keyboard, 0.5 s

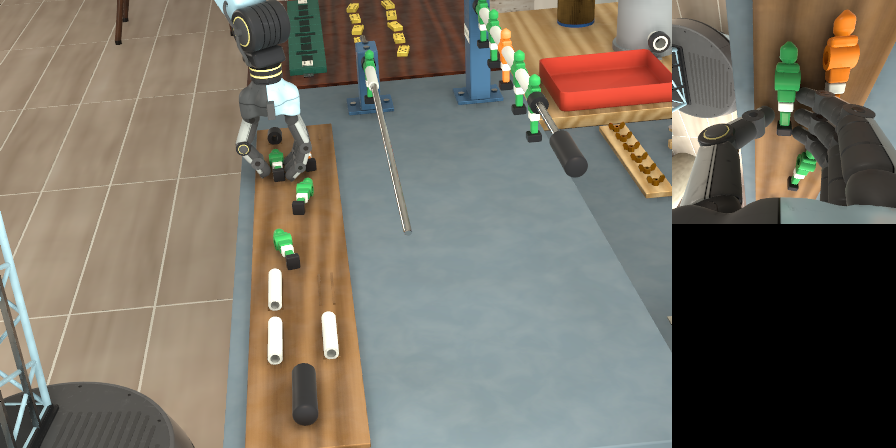R -183 849 1823, 0 100 0, 99 0 11, 26, tips 0 -25 176, 30 24 178, 0 24 178, -30 24 178. Camera 873, -4 48 88, 100 8 0

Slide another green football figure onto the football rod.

> f1 x16 thumb 0 9 0 index 0 -10 0 middle 0 -9 0 ring 0 -7 0
